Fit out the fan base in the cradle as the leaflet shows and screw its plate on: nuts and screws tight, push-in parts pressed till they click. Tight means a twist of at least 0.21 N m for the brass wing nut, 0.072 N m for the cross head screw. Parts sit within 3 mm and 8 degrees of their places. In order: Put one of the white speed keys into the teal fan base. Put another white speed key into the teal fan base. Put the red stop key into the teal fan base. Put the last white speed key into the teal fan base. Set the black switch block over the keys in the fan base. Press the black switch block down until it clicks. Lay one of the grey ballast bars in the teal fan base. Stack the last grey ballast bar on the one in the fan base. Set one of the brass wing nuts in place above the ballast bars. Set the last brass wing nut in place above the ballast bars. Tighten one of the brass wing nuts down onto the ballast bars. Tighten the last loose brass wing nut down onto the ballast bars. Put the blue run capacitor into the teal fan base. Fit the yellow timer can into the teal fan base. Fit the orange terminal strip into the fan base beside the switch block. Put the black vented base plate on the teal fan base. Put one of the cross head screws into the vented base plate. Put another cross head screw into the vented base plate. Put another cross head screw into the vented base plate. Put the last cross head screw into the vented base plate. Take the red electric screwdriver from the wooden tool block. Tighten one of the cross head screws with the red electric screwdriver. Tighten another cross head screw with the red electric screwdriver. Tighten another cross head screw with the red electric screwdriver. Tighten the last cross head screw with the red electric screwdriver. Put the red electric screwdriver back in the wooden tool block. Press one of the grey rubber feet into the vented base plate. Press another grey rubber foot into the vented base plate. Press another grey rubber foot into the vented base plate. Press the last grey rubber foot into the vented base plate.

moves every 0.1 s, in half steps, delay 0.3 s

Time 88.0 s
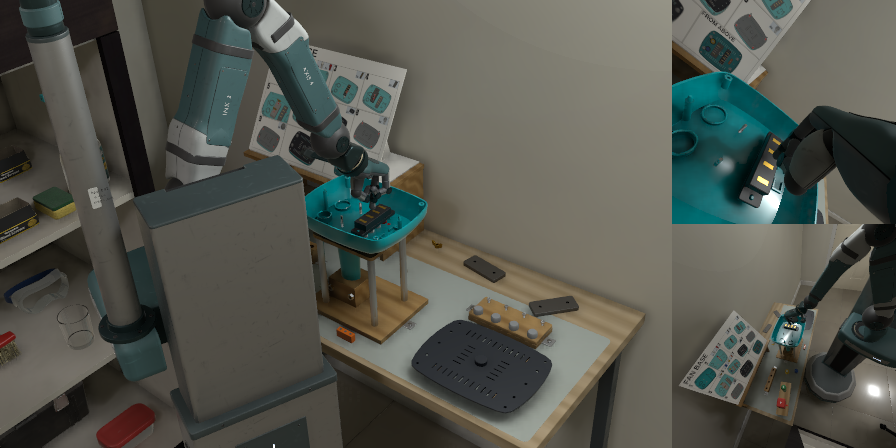C533 R503726617500600500574500567000t521544580i518548625m506544575e454596567

R500514500
R500512500
R500510500
R499512498
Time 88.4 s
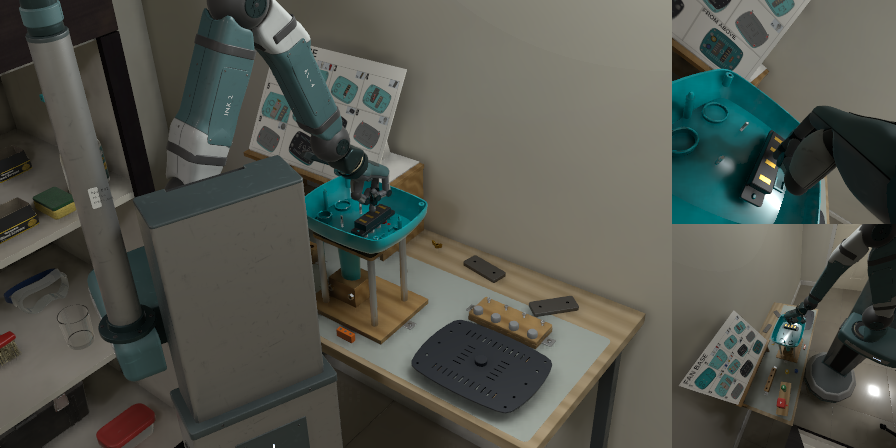C533 R503728617500600500574500567000t521544580i518548625m506544575e455597568

R497514499500500500500i499501500
R497514499
hold
hold
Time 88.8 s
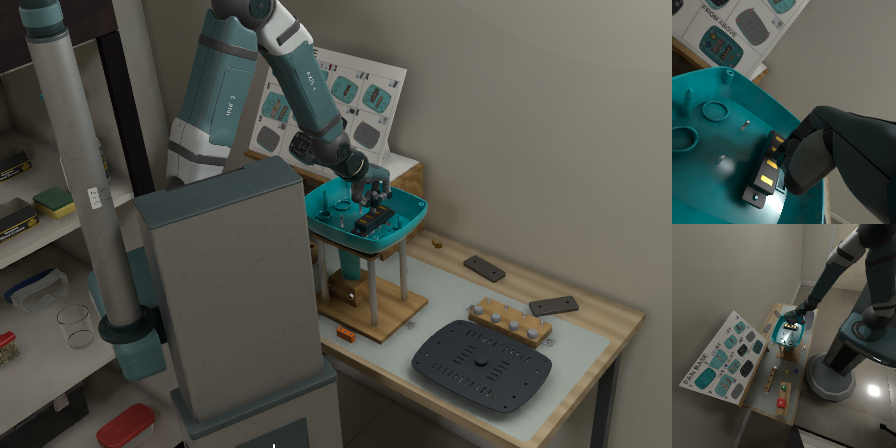C533 R504729617500600501574499567000t521544580i518546624m506544575e456597569

hold
R497500499500500500500
R500486500
R501468502i499504501
R500458500i500502501
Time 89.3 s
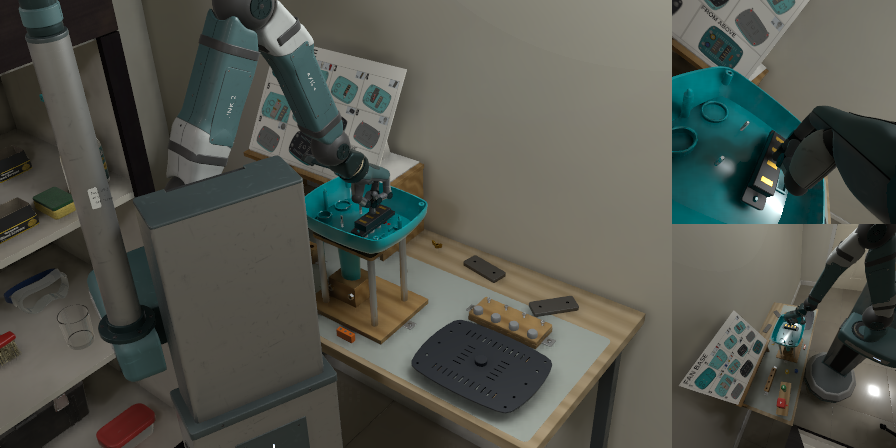C533 R504729617501600501574499567000t521544580i518545623m506544575e457598569

R499470498
hold
hold
hold
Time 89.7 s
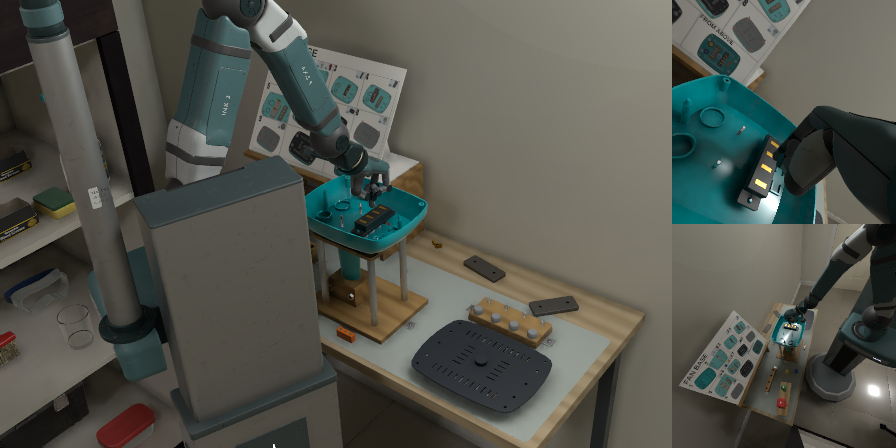C533 R504724617501600501574498567000t521544580i518546624m506544575e452595565

Ri499501500
Rt500501508i499509503
Rt498493527i497528504
Rt496470542i497541503
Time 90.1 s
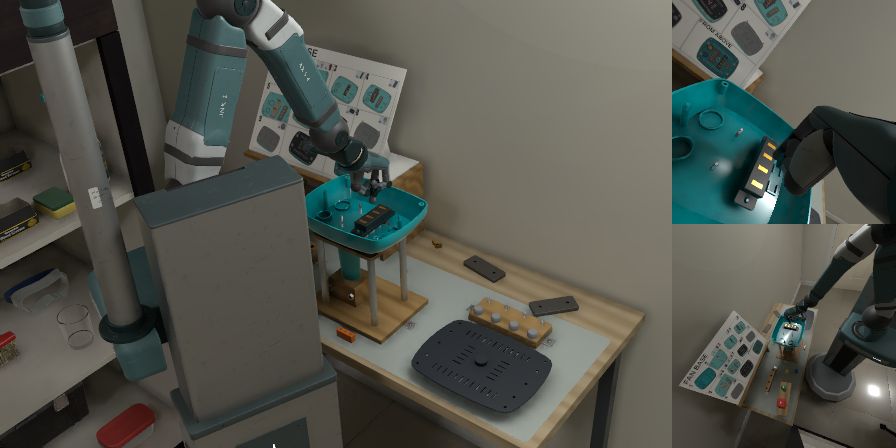C533 R504722617501600501574499567000t521544580i518547624m506544575e451594564

Rt495447534i499547498
Rt496451517
Rt498471502i500524495
Rt500489498i500513496
